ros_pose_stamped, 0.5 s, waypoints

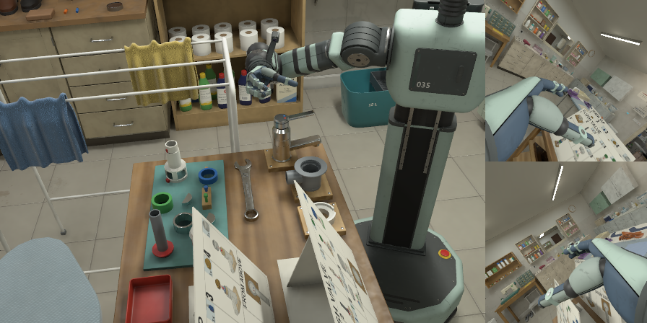R 439 -357 429, 56 83 4, 81 -55 20, 79, tips 13 -8 104, 20 83 105, 5 86 105, -8 34 56. L 505 240 408, 33 -94 4, -94 -33 -3, 81, tips 13 8 104, 20 -86 105, 5 -87 105, -8 -34 55. Base. Camera 1326 -134 950, -74 -26 -62, -29 95 -6
right_pose: {position: {x: 0.4387, y: -0.3574, z: 0.4288}, orientation: {x: -0.575, y: -0.384, z: -0.668, w: 0.276}}
right_gripper: {position: 0.0795}
right_thumb: {thumb_x: 0.0128, thumb_y: -0.0076, thumb_z: 0.1041}
right_index: {index_x: 0.0198, index_y: 0.0826, index_z: 0.1054}
right_middle: {middle_x: 0.0052, middle_y: 0.0864, middle_z: 0.1053}
right_ring: {ring_x: -0.0079, ring_y: 0.0335, ring_z: 0.0558}
left_pose: {position: {x: 0.5050, y: 0.2404, z: 0.4083}, orientation: {x: 0.561, y: -0.408, z: 0.593, w: 0.408}}
left_gripper: {position: 0.0806}
left_thumb: {thumb_x: 0.0128, thumb_y: 0.0083, thumb_z: 0.1040}
left_index: {index_x: 0.0198, index_y: -0.0865, index_z: 0.1052}
left_middle: {middle_x: 0.0052, middle_y: -0.0873, middle_z: 0.1052}
left_ring: {ring_x: -0.0084, ring_y: -0.0338, ring_z: 0.0555}
base: {forward: 0.0000, left: 0.0000, turn_left: 0.000}

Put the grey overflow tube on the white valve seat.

right_pose: {position: {x: 0.4741, y: -0.4241, z: 0.3783}, orientation: {x: -0.679, y: -0.372, z: -0.600, w: 0.199}}
right_gripper: {position: 0.0515}
right_thumb: {thumb_x: 0.0128, thumb_y: 0.0078, thumb_z: 0.1044}
right_index: {index_x: 0.0197, index_y: 0.0698, index_z: 0.1055}
right_middle: {middle_x: 0.0052, middle_y: 0.0709, middle_z: 0.1053}
right_ring: {ring_x: -0.0079, ring_y: 0.0335, ring_z: 0.0556}
left_pose: {position: {x: 0.4870, y: 0.1610, z: 0.3534}, orientation: {x: 0.551, y: -0.436, z: 0.566, w: 0.431}}
left_gripper: {position: 0.0780}
left_thumb: {thumb_x: 0.0128, thumb_y: 0.0073, thumb_z: 0.1040}
left_index: {index_x: 0.0198, index_y: -0.0855, index_z: 0.1052}
left_middle: {middle_x: 0.0052, middle_y: -0.0853, middle_z: 0.1052}
left_ring: {ring_x: -0.0084, ring_y: -0.0339, ring_z: 0.0560}
base: {forward: 0.0000, left: 0.0001, turn_left: 0.000}
